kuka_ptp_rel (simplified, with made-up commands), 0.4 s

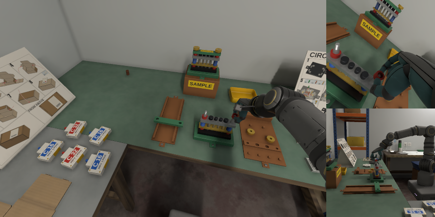R joints -38 -12 -40 115 5 36 -3, 470 11 923, 3 18 -98, 100 -1 3, 8, tips 15 25 90, 15 52 92, 6 38 54. Torso joints 368. Base. Camera 20 178 1345, 71 17 -69, 23 -97 0

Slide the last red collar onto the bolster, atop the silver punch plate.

PTP_REL {A1 -1.26, A2 1.17, A3 -2.01, A4 2.93, A5 2.33, A6 -3.84, A7 -2.58}
GRIP(0.0)
